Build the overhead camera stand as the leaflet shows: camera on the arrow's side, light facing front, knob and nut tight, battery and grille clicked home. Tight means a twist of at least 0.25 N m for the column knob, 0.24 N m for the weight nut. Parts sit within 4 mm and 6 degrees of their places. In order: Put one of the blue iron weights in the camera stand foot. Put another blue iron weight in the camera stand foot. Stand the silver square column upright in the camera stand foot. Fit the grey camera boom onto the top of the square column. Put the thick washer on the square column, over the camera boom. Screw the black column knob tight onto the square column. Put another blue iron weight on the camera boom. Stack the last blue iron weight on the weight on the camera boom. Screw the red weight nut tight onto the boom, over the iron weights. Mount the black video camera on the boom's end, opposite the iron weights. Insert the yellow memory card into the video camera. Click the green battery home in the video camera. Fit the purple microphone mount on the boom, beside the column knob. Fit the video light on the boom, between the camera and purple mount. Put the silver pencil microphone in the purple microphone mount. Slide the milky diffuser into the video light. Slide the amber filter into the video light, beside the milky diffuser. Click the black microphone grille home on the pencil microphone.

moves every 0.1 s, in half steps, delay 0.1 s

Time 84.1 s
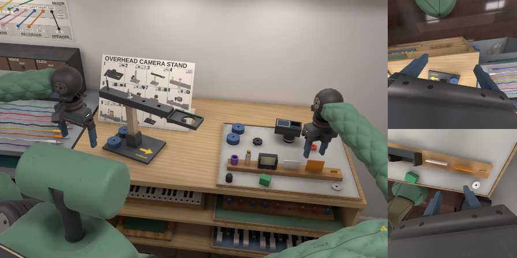C536 R610708494500600500596500527052e619649369 L409685484500600500411500545110e287660493

R588554474500514500500
R581562474501512498500
R569568478501508498500
R551564483
R528552490
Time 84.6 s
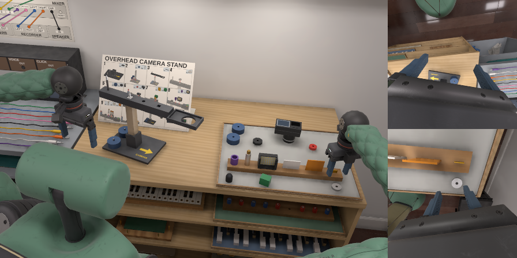C536 R631724488500600500598500518052e623659362 L409685484500600500411500545110e287660493

R512532493e501508513
R501512498
hold
R497496498
hold
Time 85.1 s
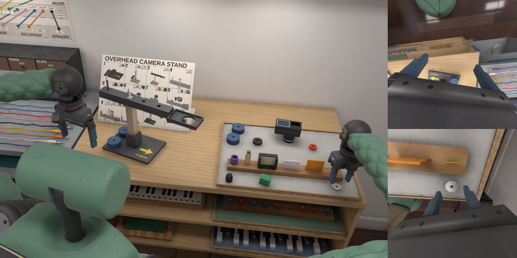C536 R634730488500600500598500518052e624661362 L409685484500600500411500545110e287660493

R499504497
R498514499
R498524499
R496530500
R496528500
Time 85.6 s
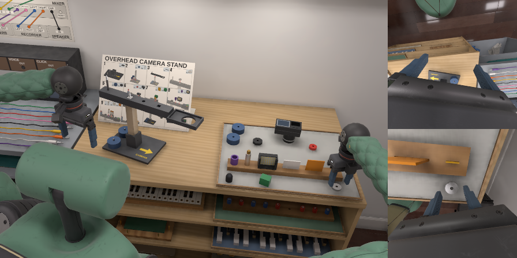C536 R634734488500600500598500518052e624662362 L409685484500600500411500545110e287660493

R497522498
R499512497
hold
hold
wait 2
R497496501
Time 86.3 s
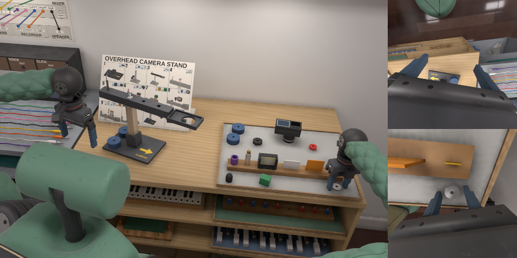C536 R634739488500600500598500518052e624664362 L409685484500600500411500545110e287660493

R496496502
hold
hold
hold
R499496497500500500460
R498496499500500500460
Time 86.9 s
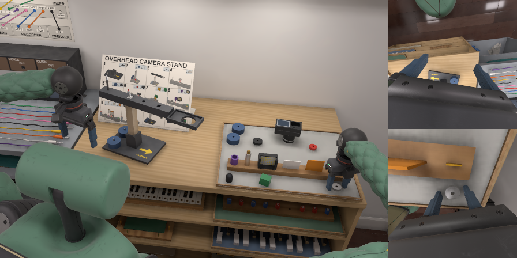C536 R633739488500600500598500518052e624664363 L409685484500600500411500545110e287660493

R498496499500500500460
R498496499500500500490
R499492497500500500490
R498486499500500500490
R496470500
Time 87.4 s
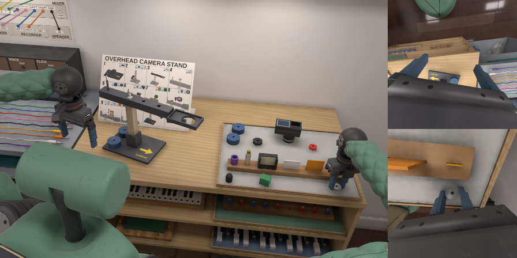C536 R633738488500600500598500518032e624664363 L409685484500600500411500545110e287660493

R490452501
R476432504e491472513
R457416511500498500500e488462523
R440412516
R426418519498498499500
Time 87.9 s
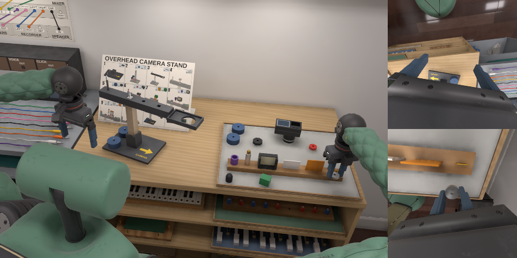C536 R625721490500600501598500519032e622657363 L409685484500600500411500545110e287660493

R417426522498498499500
R410430525500496500500e481460540
R406436525e480460542
R406444525e481464545
R401446524499498502500e478466552
